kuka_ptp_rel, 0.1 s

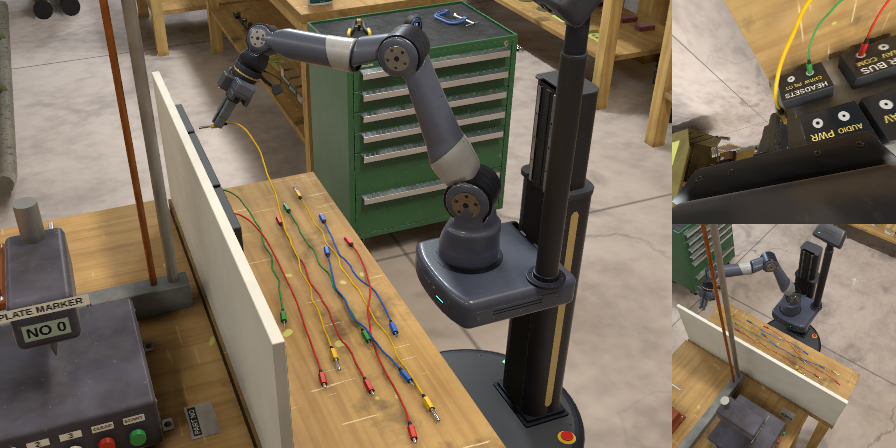R joints 42 33 54 24 67 -44, 567 -341 209, 57 -1 -82, 4 100 1, 11. Torso joints 426. Base. Camera 890 1478 1051, -27 -80 -53, -94 33 -3

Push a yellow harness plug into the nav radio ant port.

PTP_REL {A1 -0.13, A2 0.66, A3 -0.84, A4 0.21, A5 0.28, A6 -0.34}
GRIP(0.3)
